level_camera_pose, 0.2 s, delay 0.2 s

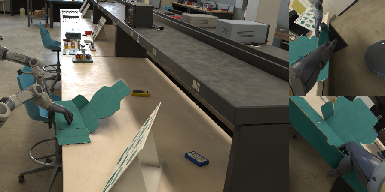R -395 733 1560, 7 100 4, 82 -8 57, 86, tips 15 -2 125, 21 101 126, 4 97 122, -12 90 122, -28 91 109. L -581 721 1828, 4 100 -8, -45 9 89, 29, tips 56 -104 74, 26 -143 96, 4 -153 102, -18 -145 97, -40 -124 85. Base. Camera 1623, 2 33 94, 100 -7 0
R401683640507600504582492557086t500500500i500500500m500500500r500500500l500500500 L355680707504600492455509589029t500500500i500500500m500500500r500500500l500500500 B500500500

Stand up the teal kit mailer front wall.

R400688639500600500582500557071i501500500m501494503l500502499 L362675715493599511449487585030m501499500r500501500l500501500
